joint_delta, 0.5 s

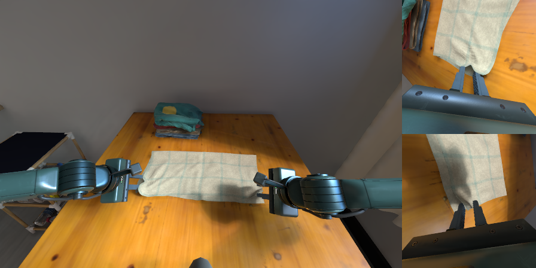R joints 96 61 -122 134 -148 53 8, 428 -186 783, 59 20 -78, 81 -11 58, 20. L joints 83 65 -106 126 -137 48 -12, 461 203 781, 57 -24 -79, -82 -5 -57, 20. Torso joints 278. Base. Head 0 36. Camera 117 0 1222, 81 0 -59, 0 -100 0

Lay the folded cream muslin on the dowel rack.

R525508496512588501458500 L518508497514576524462500 B500500500 E500500
